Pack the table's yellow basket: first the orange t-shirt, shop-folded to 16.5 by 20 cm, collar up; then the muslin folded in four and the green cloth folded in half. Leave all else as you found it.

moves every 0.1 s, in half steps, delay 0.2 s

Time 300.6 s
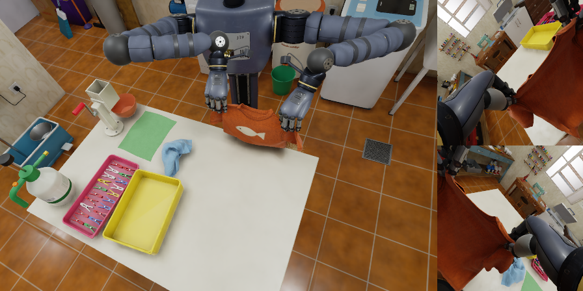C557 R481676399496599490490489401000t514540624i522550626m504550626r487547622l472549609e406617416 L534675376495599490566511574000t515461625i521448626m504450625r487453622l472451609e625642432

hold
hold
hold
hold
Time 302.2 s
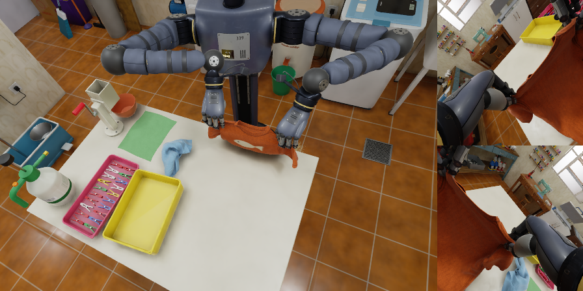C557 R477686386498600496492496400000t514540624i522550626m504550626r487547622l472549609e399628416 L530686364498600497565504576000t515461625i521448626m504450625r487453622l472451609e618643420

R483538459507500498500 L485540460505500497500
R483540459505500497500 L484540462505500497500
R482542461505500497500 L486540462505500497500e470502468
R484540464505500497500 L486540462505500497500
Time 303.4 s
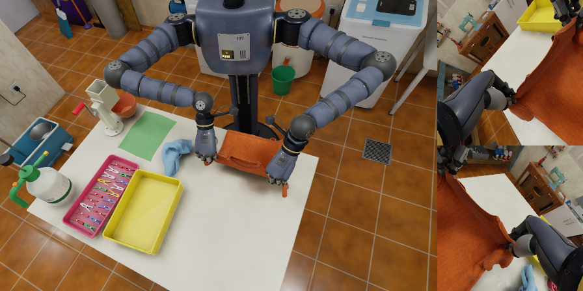C557 R469706367502600506492506400000t514540624i522550626m504550626r487547622l472549609e395641416 L523706346502600506565494576000t515461625i521448626m504450625r487453622l472451609e604647405

hold
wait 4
R497504497 L499504496
R494510492502500499500 L495510490502498499500
R491516483e500500500 L492518485
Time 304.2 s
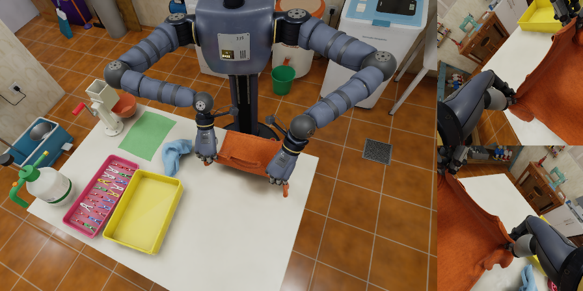C557 R469706367502600506492506400000t514540624i522550626m504550626r487547622l472549609e395641416 L523706345502600506565494576000t515461625i521448626m504450625r487453622l472451609e604647405

R487520475502498499500e500502500 L489522480502498499500
R485526473502498499500e496514501 L487528473502498499500
R483530472505500497500 L486530471505500497500
R482532469505500497500 L486532471505500497500
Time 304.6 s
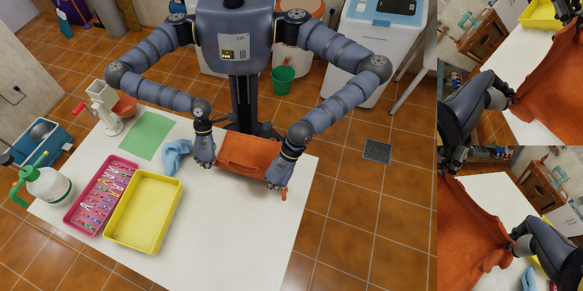C557 R467711363503600508493509401000t514540624i522550626m504550626r487547622l472549609e394643416 L520711341503600508564491577000t515461625i521448626m504450625r487453622l472451609e599649401

R483534468504498499500 L486534471505498497500
R485534468504498499500 L486532471
R484534470505500497500 L488532471502500499500
R483534472 L488534471504500499500
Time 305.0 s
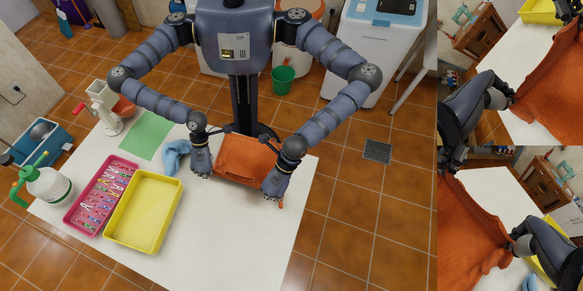C557 R463718356505599512494512401000t514540624i522550626m504550626r487547622l472549609e395647416 L517718335505599512563488577000t515461625i521448626m504450625r487453622l472451609e592652397

R483534472502500499500 L488534471505500497500
R484536470505500497500 L488534471505500497500
R486536471505500497500 L488534471503500497500
R485536473505500497500e512514493 L488536471503500497500
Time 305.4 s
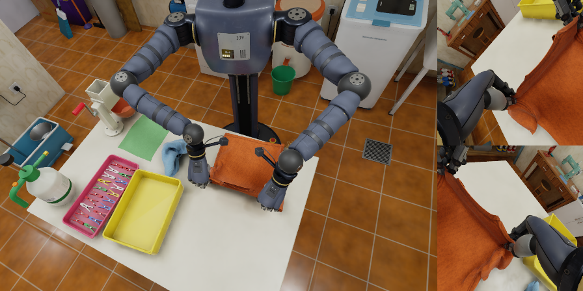C557 R460725350506599516494516401000t514540624i522550626m504550626r487547622l472549609e396652415 L514725329506599516563484576000t515461625i521448626m504450625r487453622l472451609e583657393

R485536474505500497500 L489538474504500499500
R485536473504500499500 L489538474504500499500
R489538476504500499500 L491536474505500497500
R490536478504500499500 L492534477
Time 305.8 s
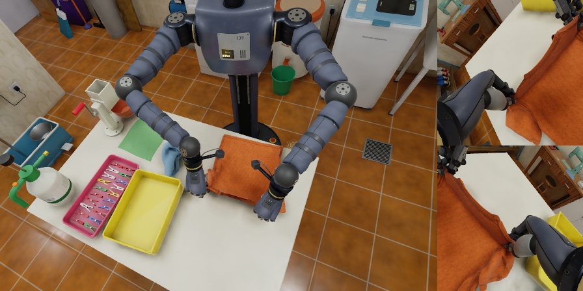C557 R457733345508598519494520402000t514540624i522550626m504550626r487547622l472549609e399656413 L512733323507598520563480575000t515461625i521448626m504450625r487453622l472451609e574662390

R489532482502500499500 L493532481502500499500
R493522488502500499500 L496522486502500499500
R494516492 L498514493
R497508495 L499508496
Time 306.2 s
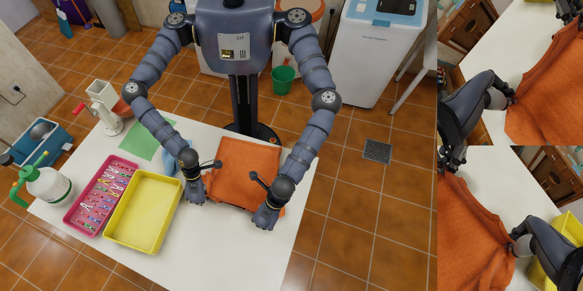C557 R456740341509597522495523403000t514540624i522550626m504550626r487547622l472549609e403661412 L510740319509597523563477574000t515461625i521448626m504450625r487453622l472451609e564667389

hold
hold
hold
hold
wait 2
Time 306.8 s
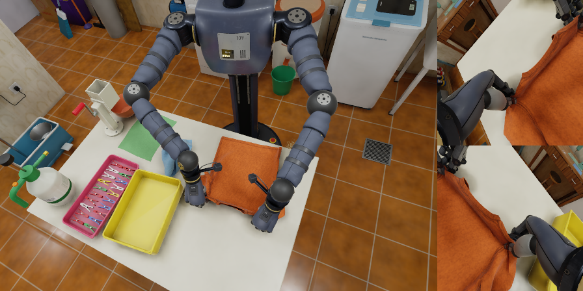C557 R455741340509597522495523403000t514540624i522550626m504550626r487547622l472549609e403662412 L510741318509597522563477575000t515461625i521448626m504450625r487453622l472451609e563668389

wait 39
R495500496 L499500502501500498500
R492502493 L498500501
R492502493 L496502501
R493502496
R495502496
hold
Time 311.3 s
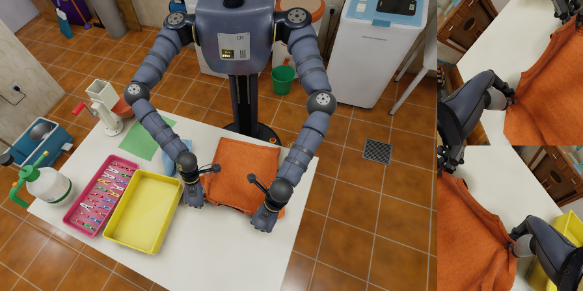C557 R454741339509597522495523403000t514540624i522550626m504550626r487547622l472549609e403662412 L509741319509597523562477575000t515461625i521448626m504450625r487453622l472451609e562668389

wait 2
R498500501
hold
Rt505531484i497481491m501491495r500501500l500501500 Lt505465482i498520491m500507495r500498500l500499500
Rt503516493i499493497m500500498r500507500l499506501 Lt502481492i499507497m500499498r500493500l499494500
Rt501497499i499509500m500511500r500514500l499512501 Lt501501498i500495499m500490500r500486500l499485501
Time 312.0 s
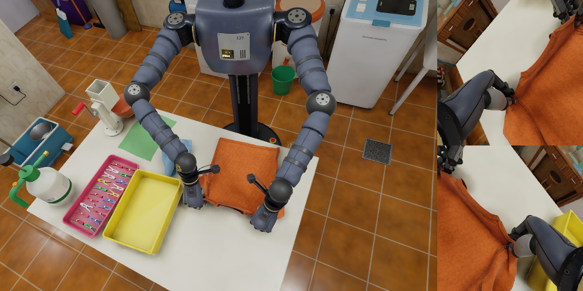C557 R454741339509597522495523403000t514540624i522550626m504550626r487547622l472550609e403662412 L509741319509597523562477575000t514461625i521448626m504450625r487453622l472451609e562668389

Rt501490500i499513500m500514500r500512500l500514500 Lt501509499i500493498m501488500r500489500l501488500
Rt501487501i499515500m501513500r500507499 Lt501512500i500488499m500488501r500492499l501490500
Rt500490501i499508499m500506500r500506500l501506499 Lm500494501r500494500l501495499
Rt500497501i500502500m500501500 Lt500504500i500495500
